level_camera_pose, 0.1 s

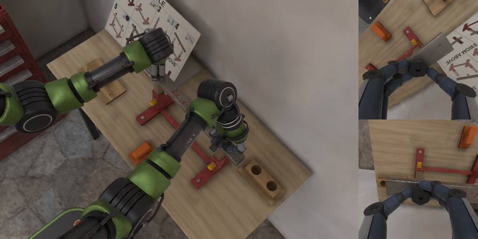R 175 992 375, -1 100 0, -78 -1 62, 20, tips 0 -18 143, 12 10 143, -12 27 148. L -24 990 628, 1 100 0, 7 0 100, 26, tips 0 23 144, 12 -24 147, -12 -16 145. Base. Camera 1270, 4 91 42, 100 -4 0
R544748344499600500422499562020t500500500i500500500m500500500 L494747407501600500507500600026t500500500i500500500m500500500 B500500500

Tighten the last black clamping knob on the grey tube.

R544748344499600500422499562025t500497500i500504500m500503499 L494748407501600500508500600032t500503500i500497499m500496500
